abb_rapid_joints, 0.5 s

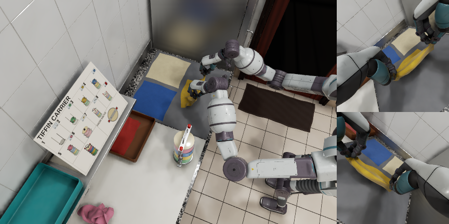R joints 69 23 -16 98 30 -94 11, 837 -228 147, 0 0 -100, 99 17 0, 0, tips 23 58 151, 30 74 154, 6 55 152. L joints 90 21 -58 93 37 -86 46, 834 -37 146, 0 0 -100, -98 18 0, 0, tips 22 -53 150, 30 -65 153, 6 -65 153. Torso joints 445. Base. Camera 624 895 1519, 20 -47 -86, -92 -40 0
T_ROB_R: MoveAbsJ [69.1,23.4,-16.2,97.9,29.9,-94.4,11.0], vmax, fine, tool0;
T_ROB_R: g_MoveTo 0.0;
T_ROB_R: Set_thumb [22.8,58.2,151.5];
T_ROB_R: Set_index [30.2,74.4,153.6];
T_ROB_R: Set_middle [6.4,55.3,152.4];
T_ROB_L: MoveAbsJ [90.4,20.6,-57.7,93.0,37.2,-86.0,45.6], vmax, fine, tool0;
T_ROB_L: g_MoveTo 0.0;
T_ROB_L: Set_thumb [21.8,-53.3,150.5];
T_ROB_L: Set_index [30.1,-65.3,153.3];
T_ROB_L: Set_middle [6.3,-65.1,152.7];
Set_torso [445.1];
Set_base [0.0,0.0,0.0];

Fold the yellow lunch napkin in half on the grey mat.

T_ROB_R: MoveAbsJ [62.9,24.9,-15.3,104.0,29.7,-94.2,12.5], vmax, fine, tool0;
T_ROB_R: Set_thumb [24.5,76.3,143.5];
T_ROB_R: Set_index [29.6,64.0,150.2];
T_ROB_R: Set_middle [6.7,52.3,150.7];
T_ROB_L: MoveAbsJ [86.8,22.9,-59.2,99.1,35.2,-86.7,49.1], vmax, fine, tool0;
T_ROB_L: Set_thumb [23.8,-68.4,144.4];
T_ROB_L: Set_index [29.3,-53.5,148.3];
T_ROB_L: Set_middle [6.6,-61.2,150.6];
Set_torso [446.1];
Set_base [-0.1,0.0,0.0];
